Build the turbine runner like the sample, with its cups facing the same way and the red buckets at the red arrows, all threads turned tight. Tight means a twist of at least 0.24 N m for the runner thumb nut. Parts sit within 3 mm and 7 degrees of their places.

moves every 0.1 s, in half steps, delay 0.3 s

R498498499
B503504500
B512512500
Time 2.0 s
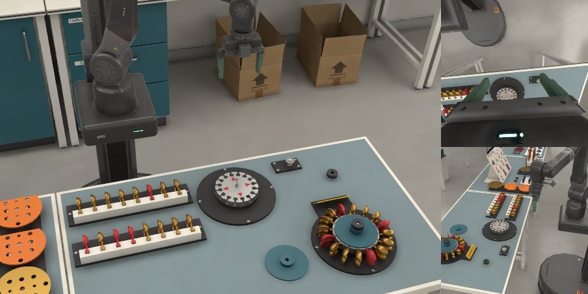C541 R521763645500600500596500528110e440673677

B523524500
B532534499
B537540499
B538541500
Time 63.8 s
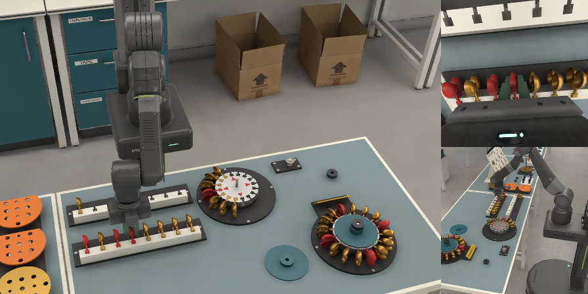C541 R447827534500600500596500530014e456698594

hold
R502482501500500500500
R502462501
R502434501
R504416502498496499500
R512424508500480500500
R528450511500460500500
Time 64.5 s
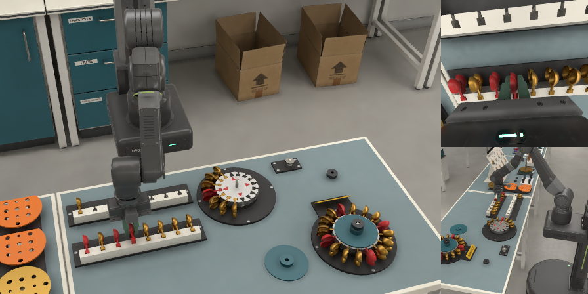C541 R447820533500600500596500530014e456695598

R558476518500428500500
R582492528500402500500
R599496534499390502500
R605498536500388500500
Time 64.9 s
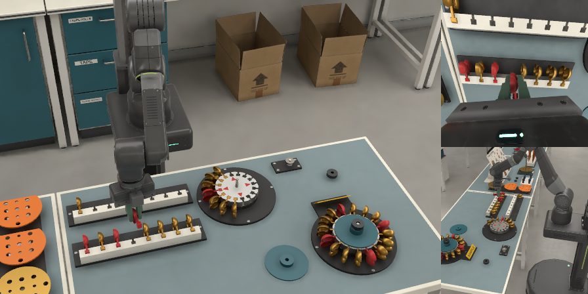C541 R453809536500600500582500557014e458689606

R609498536500388500500
R607500535500386500500
R607498535500386500500
R605498534500386500500
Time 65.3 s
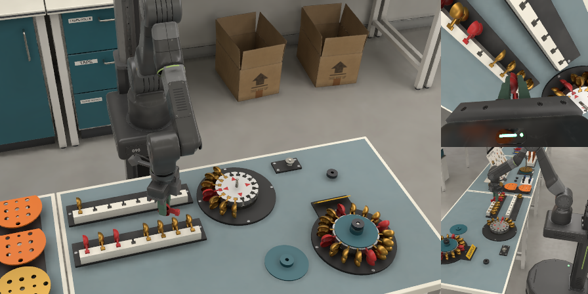C541 R473808542500600500524500597014e465688610

R605498534500386500500
R605498534501388498500
R607498535501388498500
R603500535500388500500
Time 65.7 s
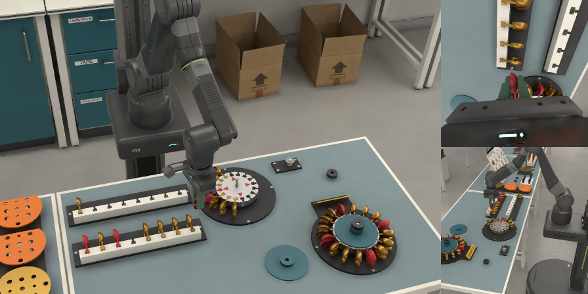C541 R499809550499600499435500576014e478688616

R594508531500390500500
R578520526501400498500
R550540517501432498500
R522554510499466497500
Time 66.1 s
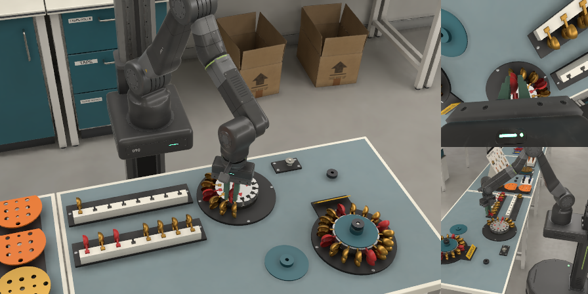C541 R521809557499600499400499504014e489690619

R505546504499488497500
R497528501
R497512501500500500500
R497502501
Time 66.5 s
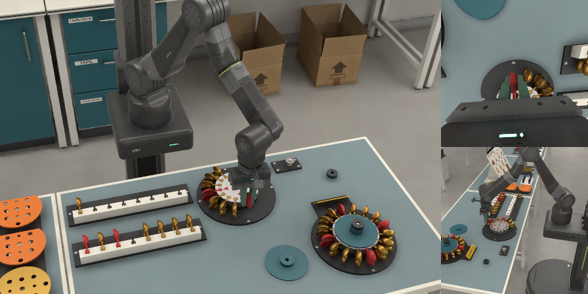C541 R528818559500600499404500471014e494694617

hold
hold
hold
hold
R496496500
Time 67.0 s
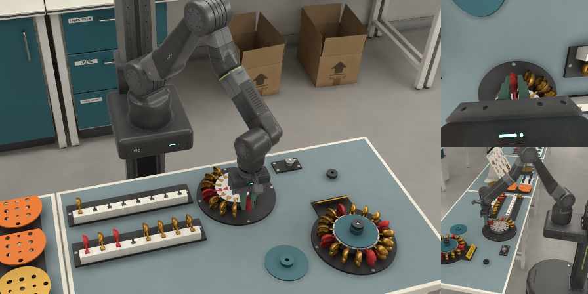C541 R528821559500600499404500471013e496696616

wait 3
R497502501500498500500
R497504501
R499506502
R499508502
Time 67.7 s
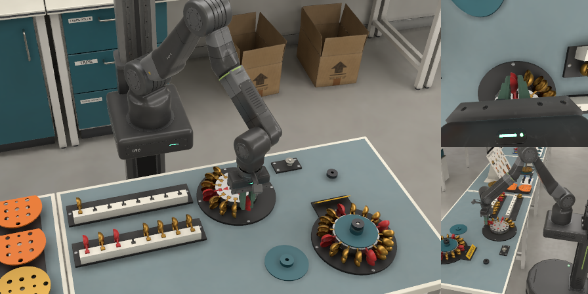C541 R528821559500600499404500470013e496696616

R497510501
R497512501
R497514501
R499514502
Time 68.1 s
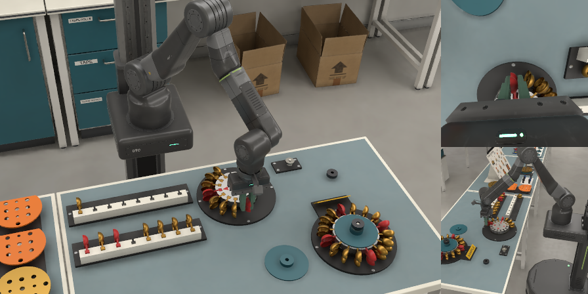C541 R528823559500600499405500470013e497697615

R499512502
R497510501
hold
hold
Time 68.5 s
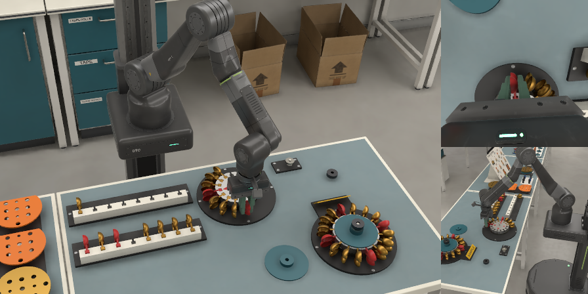C541 R528826559500600499405500470013e498698613

R499498502
hold
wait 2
R497498501500500500510
R497498501500500500507
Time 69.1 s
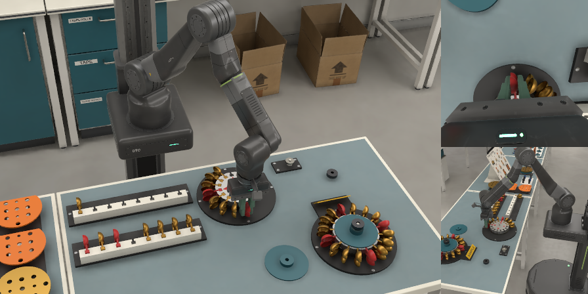C541 R528827559500600499405500470013e498699613

hold
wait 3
R499490502
R499476502
R496454500500504500500
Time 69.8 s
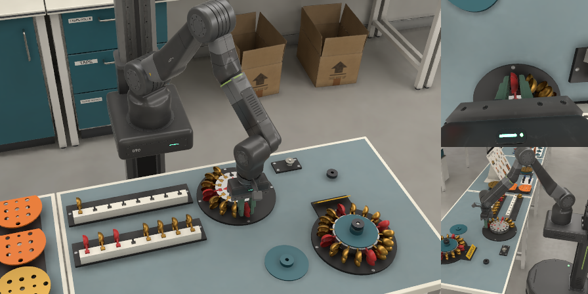C541 R528827559500600499405500470020e498699613

R489428499500510500500
R469428492500532500500
R436454481500566500500
R407482472500594500500
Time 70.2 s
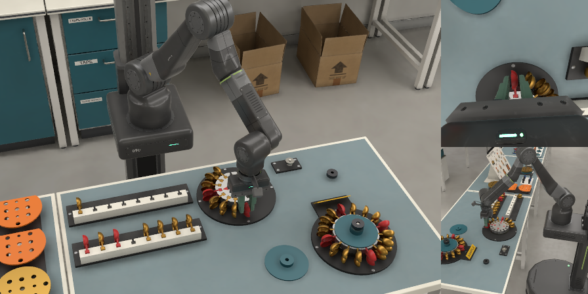C541 R527820558500600499404500472020e494694617

R389494467500608500500
R383498467500612500500
R381498466500612500500
R381498466500612500500
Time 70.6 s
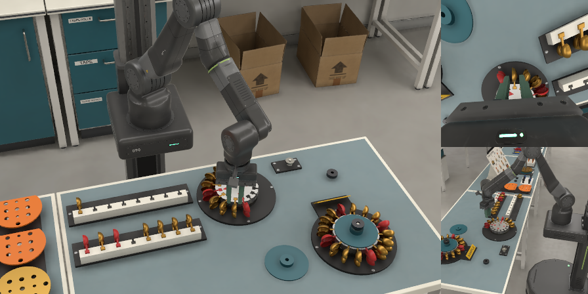C541 R513812554500600499403500524020e484690616

R382500464500614500500
R382500464500614500500
R382500464500612500500
R384498465500612500500
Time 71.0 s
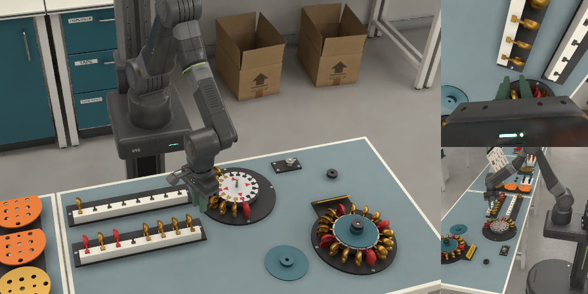C541 R487812546500600500453500588020e472689611

R384498465499612502500
R383498467501612503500
R386500466500614500500
R403510472500600500500
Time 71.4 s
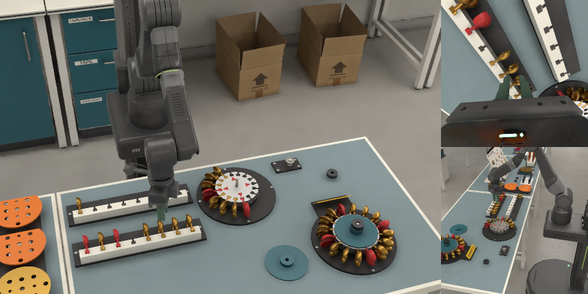C541 R466812539501600500524500597020e464689606

R430526480499576502500
R460546490499548502500
R485562495499522502500
R497560501
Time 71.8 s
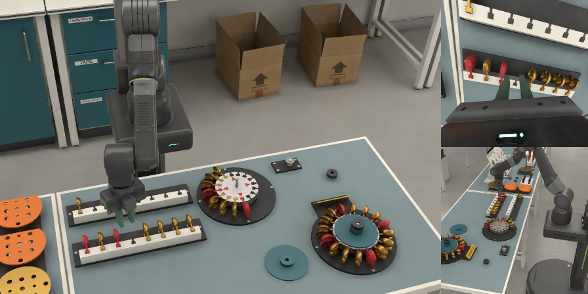C541 R440814532501600500590499544020e451694599

R501540503
R501518503
hold
hold
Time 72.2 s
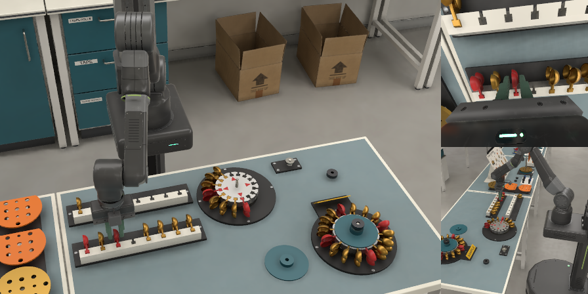C541 R436826530500600500596500529020e450699592

hold
hold
hold
R504498502
hold
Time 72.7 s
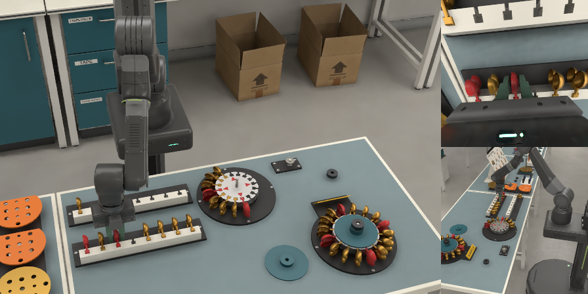C541 R436827530500600500595500530020e450700591

hold
R501498503
hold
R501498503500500500479
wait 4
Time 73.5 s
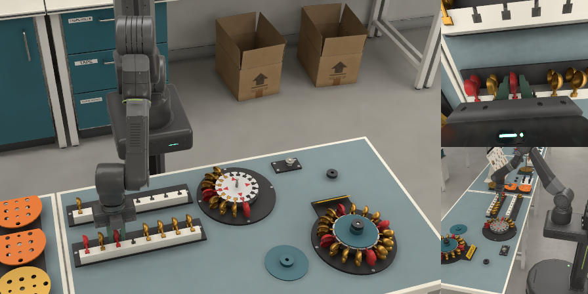C541 R437827530500600500595500530020e451700592

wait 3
R501486503
R501468503
R501438503
R503420504
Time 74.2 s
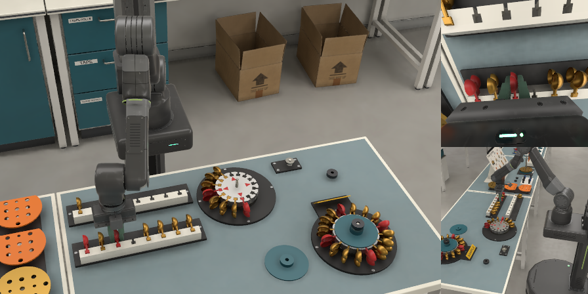C541 R437827530500600500596500530014e451699592

R510424511
R523444522
R547470545
R570488567
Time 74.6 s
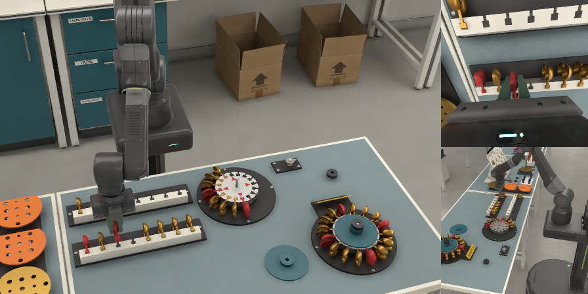C541 R437814531500600500595500530014e451692600

R585498582
R590500585
R590500585
R589498584
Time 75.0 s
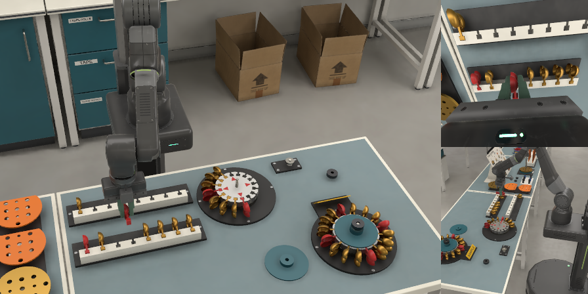C541 R449808541499600500595501530014e457686611

R588498586503500499500
R589498587
R590498585
R590498585
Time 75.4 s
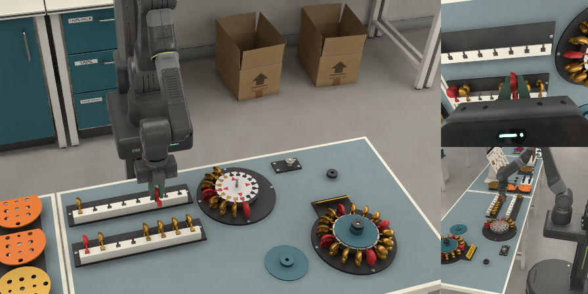C541 R468808559499600500595501530014e464681623

R590498585
R589500587
R590500585
R589500584
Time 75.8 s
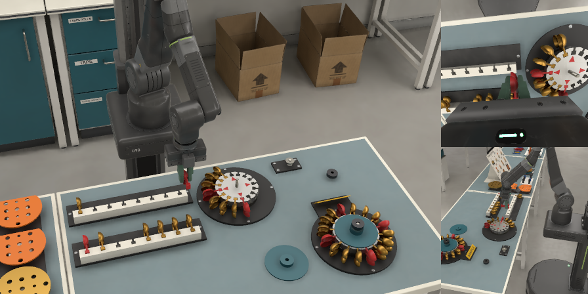C541 R487808577499600500595501530014e471678634

R581510576
R568522566
R545542541
R522554519
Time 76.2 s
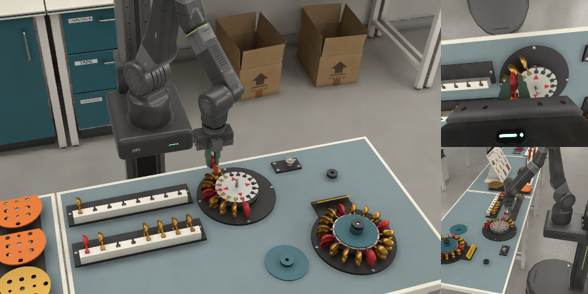C541 R506809595499600500595501530014e477677642

R506546505
R500526500
R498510499501500498500
hold
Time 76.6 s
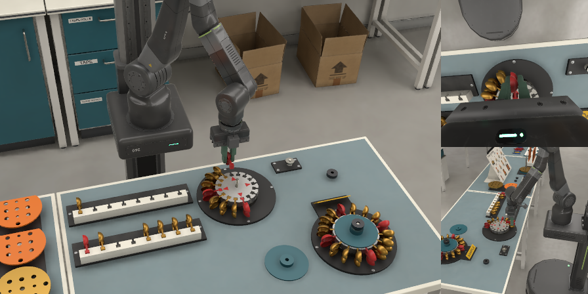C541 R515818603499600501595500530014e487681640

hold
hold
hold
hold
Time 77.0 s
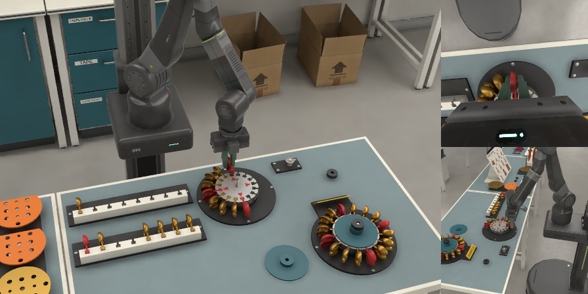C541 R515821602500600501595500530014e488682639

R497500501
hold
hold
R498498499
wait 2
R497502501
R497504501500498500500
R498506499
R498508499
R497510501
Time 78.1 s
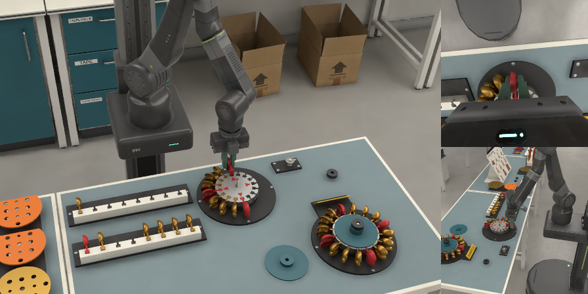C541 R515821602500600501595500530014e488682639

R499512502
R499514502
R500516500
R498514499
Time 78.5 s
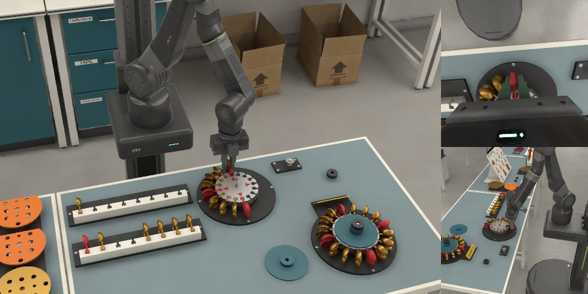C541 R515823602500600501595500531014e490683637

R498510499
hold
hold
hold
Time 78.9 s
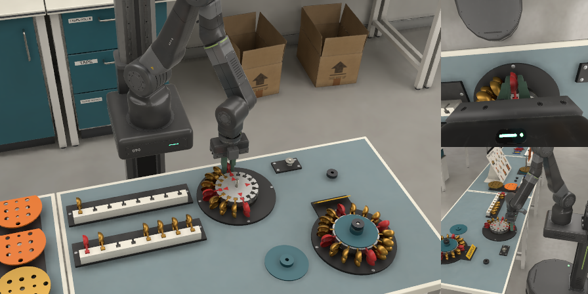C541 R515827602500600502595500531013e493685636

R500500500500500500510
R500500500500500500507
hold
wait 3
R497490501
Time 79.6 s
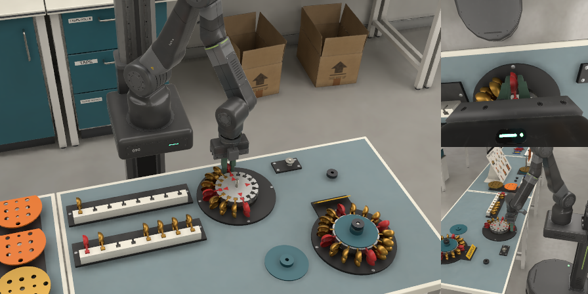C541 R515827602500600502595500531021e493685635

R497476501
R495452497
R491428491
R481432466
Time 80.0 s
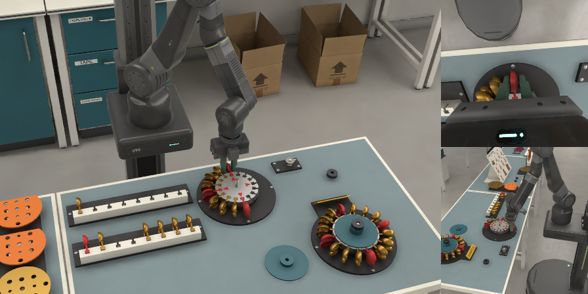C541 R515825602500600502595500531020e491684637

R465458433
R451484402
R445496388497500501500
R440500383
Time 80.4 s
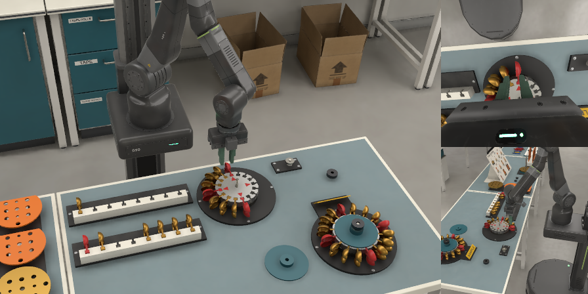C541 R511812595500600502595499531020e481679639

R441500381
R441500381498502499500
R440502383
R449510398
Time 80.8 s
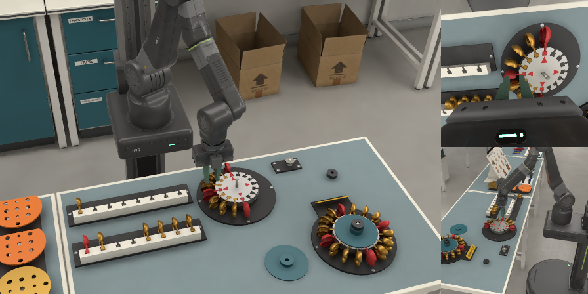C541 R499812570500600501595500531020e477683626

R461526424
R478544454
R489562481
R497562496
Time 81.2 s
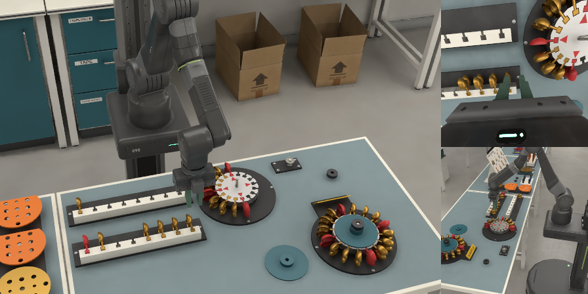C541 R488814549501600501595499530020e475689611

R499544502
R501520503
hold
hold
